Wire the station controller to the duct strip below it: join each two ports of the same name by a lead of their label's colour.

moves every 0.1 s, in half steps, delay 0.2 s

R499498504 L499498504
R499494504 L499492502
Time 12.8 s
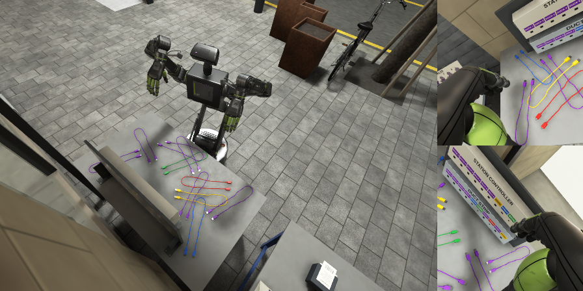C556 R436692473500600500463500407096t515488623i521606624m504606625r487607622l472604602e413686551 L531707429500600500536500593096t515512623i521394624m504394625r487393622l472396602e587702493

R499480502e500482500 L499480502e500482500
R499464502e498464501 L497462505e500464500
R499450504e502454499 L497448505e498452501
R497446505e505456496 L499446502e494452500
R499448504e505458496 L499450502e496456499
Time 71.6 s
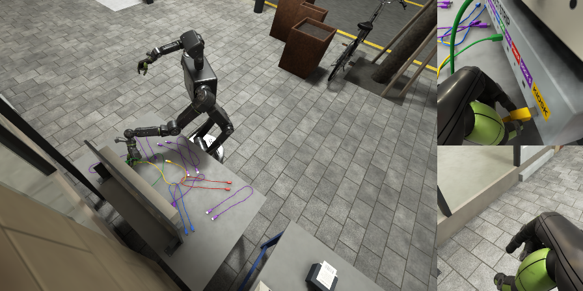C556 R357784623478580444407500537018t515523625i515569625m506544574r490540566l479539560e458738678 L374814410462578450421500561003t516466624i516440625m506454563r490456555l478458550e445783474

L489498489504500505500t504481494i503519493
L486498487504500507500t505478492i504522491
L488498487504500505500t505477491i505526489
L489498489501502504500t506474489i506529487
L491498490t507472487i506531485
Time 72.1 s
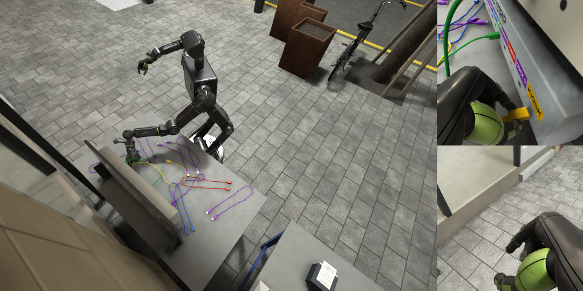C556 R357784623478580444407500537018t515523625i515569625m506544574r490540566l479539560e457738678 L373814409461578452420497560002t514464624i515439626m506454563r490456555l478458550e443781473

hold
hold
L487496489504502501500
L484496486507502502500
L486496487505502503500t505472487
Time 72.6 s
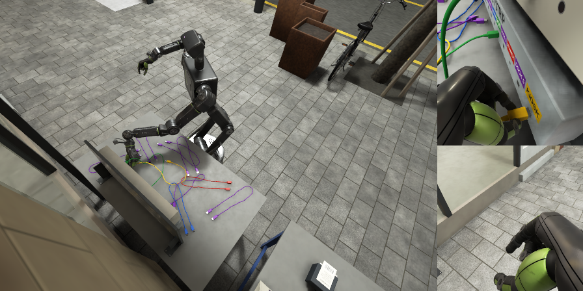C556 R358783623478580444407500537018t515523625i515569625m506544574r490540566l479539560e457738678 L373814409460579453420496560001t514463624i515439626m506454563r490456555l478458550e442780472

hold
L489498491
hold
hold
L497498497t505479491i505525490
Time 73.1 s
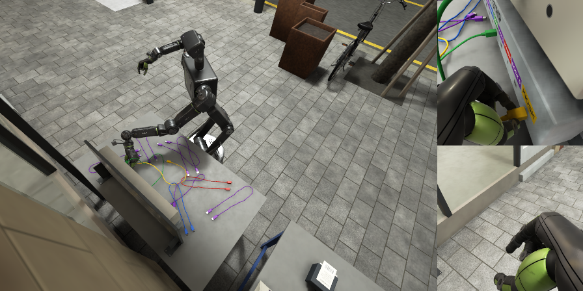C556 R357783623478580444407500537018t515523625i515569625m506544574r490540566l479539560e457738678 L372814408460580456420493560001t512463623i515438626m506454563r490456555l478458550e441778472

L501498498t501493498i501509498
L501498498t500501500i500499500
L504496501t500503500i500497500
L514480513t500504500i500495500
L529462529500500500500t501512500i500491499m500502504r500502504l500502504e524528506
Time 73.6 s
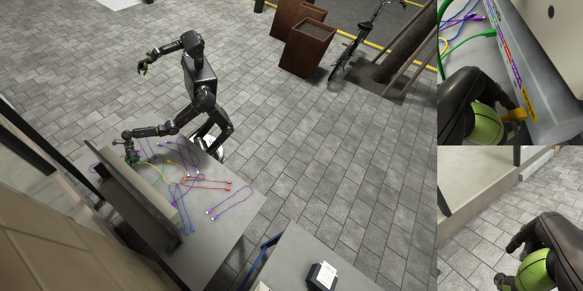C556 R357784623478580444407500537018t515523625i515569625m506544574r490540566l479539560e457738678 L372813408459580456421493561005t512465624i515436626m506454563r490456555l478458550e442780472

L542450549t502511500i500493499m500503505r500501503l501503504e532538512
L553444556t502508500i500497499m500501505r500501505l500501504
L556444561m500500506r500501503l500500502
L555446564m500500506r500503504l500500502
L549456557t501500501m500500502r500502504
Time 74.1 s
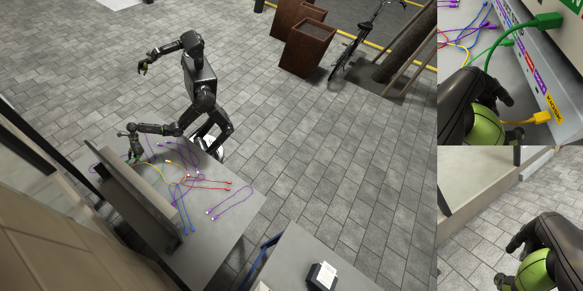C556 R357784623478580444407500537018t515523625i515569625m506544574r490540566l479539560e458738678 L382801421459580456421493561019t514476624i515429625m506456569r490458560l478460555e450789476

L542464547m500500502r500501505l501500502e512518528
L526480526i500501500m500500502r500500502e504510524
L513492509m500500502r500500502l500500502e499502513
Lm500500502l500500502
hold
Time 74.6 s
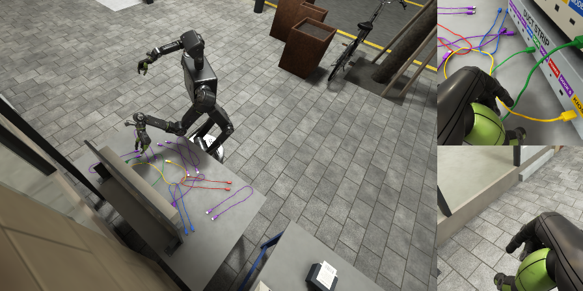C556 R357784623478580444407500537018t515523625i515569625m506544574r490540566l479539560e457738678 L391794431459580456421493561018t515476625i515429625m506457573r490460565l478460557e454793481

hold
Ll501501501 B500493500
L502498499 B499481499
B499468499
B498458499
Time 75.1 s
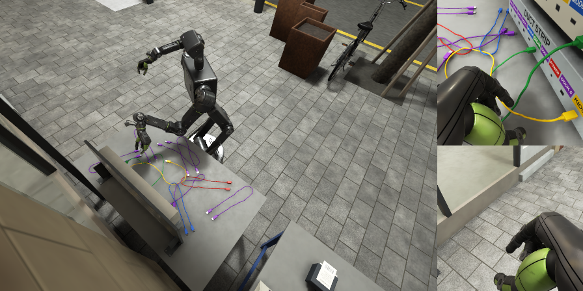C556 R357783624478580445407500537018t515523625i515569625m506544574r490540566l479539560e456738681 L390794433459580456421493561018t515476625i515430625m506457574r490460566l479461559e452793485

B498452499
B498450498
B499455498
B499462499
B499473499
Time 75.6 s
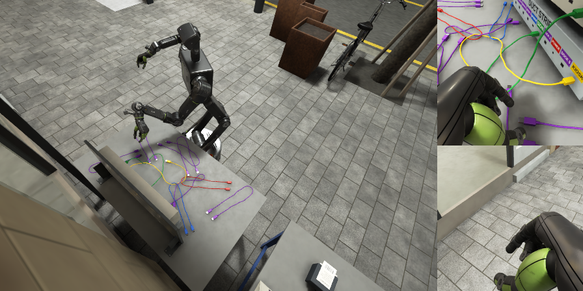C556 R349784651478580444407501538018t515523625i515569625m506544574r490540566l479539560e450738704 L381793459459580456421494561018t515476625i515430625m506457574r490460566l479461559e444793508

B499486499
hold
hold
hold
hold
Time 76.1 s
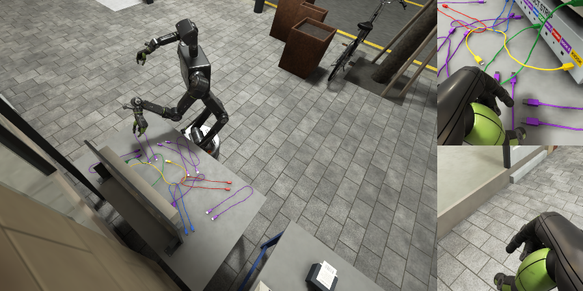C556 R347783656477580444407500538018t515523625i515569625m506544574r490540566l479539560e448738711 L379794464459580456421493561018t515476625i515430625m506457574r490460566l479461559e442793514

hold
hold
hold
hold
hold
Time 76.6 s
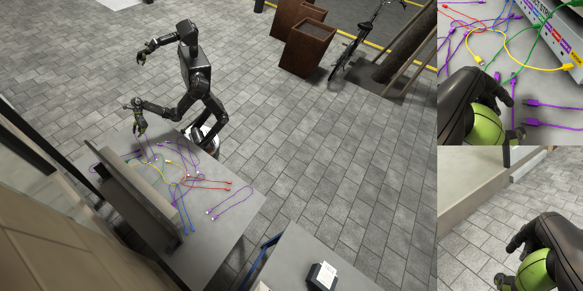C556 R347784657478580444407501538018t515523625i515569625m506544574r490540566l479539560e448738711 L379793465459580456421493561018t515476625i515430625m506457574r490460566l479461559e442793515

L508498500500502500500
L533498514500514500500
L561500525500526500500
L584504510498534501500
L594508489498538501500
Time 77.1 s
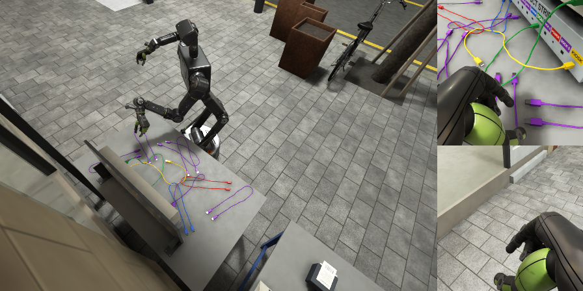C556 R347784657478580444407500538018t515523625i515569625m506544574r490540566l479539560e448738711 L385794468455580460428494569018t515476625i515430625m506457574r490460566l479461559e449798515

L593510468499538498500
L588510457499536498500
L584512450498536501500e627512463
L583512446498538501500e635500463
L582514442498538501500e635488469
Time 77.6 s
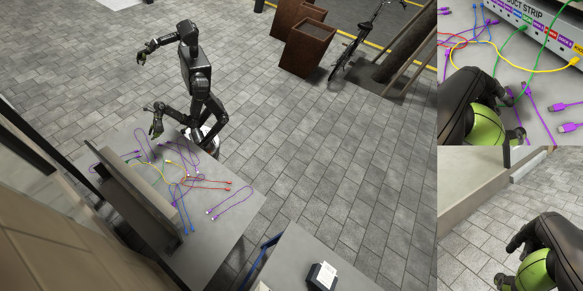C556 R347784657477580444407500538018t515523625i515569625m506544574r490540566l479539560e448738711 L406796463446580475453495588018t515476625i515430625m506457574r490460566l479461559e474806510

L577516440498538501500
L574518438498538501500
L572520437498536501500
L569526433498536501500
L565530434498538501500
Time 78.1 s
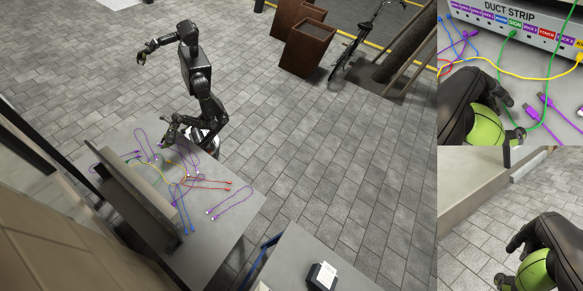C556 R347783657477580444407500538018t515523625i515569625m506544574r490540566l479539560e448738711 L428801447440580496490498600018t515476625i515430625m506457574r490460566l479461559e515800502

L559536436499538502500e585438479
L550544441499536502500
L533550454499530502500
L515550471499522502500
L503532489498512501500
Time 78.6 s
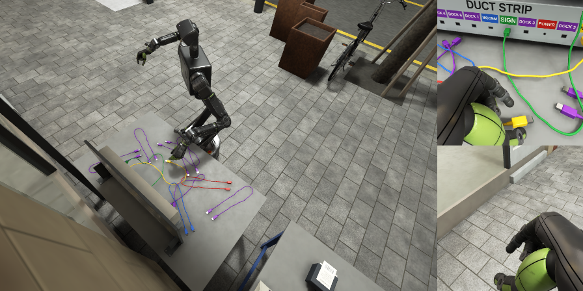C556 R347783657477580444407500538018t515523625i515569625m506544574r490540566l479539560e448738711 L442812432442580515523499597018t515476625i515430625m506457574r490460566l479461559e535785496

hold
hold
L498500501500500500500
hold
hold
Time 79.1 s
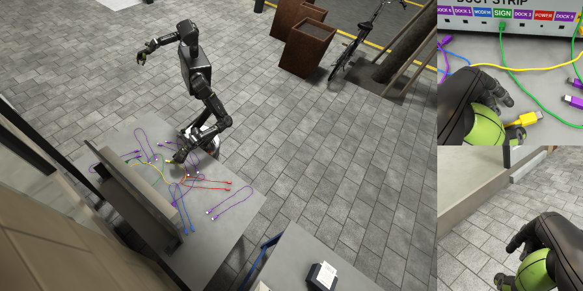C556 R347783657477580444407500538018t515523625i515569625m506544574r490540566l479539560e448738711 L442816430442580517529500596018t515476625i515430625m506457574r490460566l479461559e536784495

hold
hold
L498498501
L494500502
L496500501
L498500501
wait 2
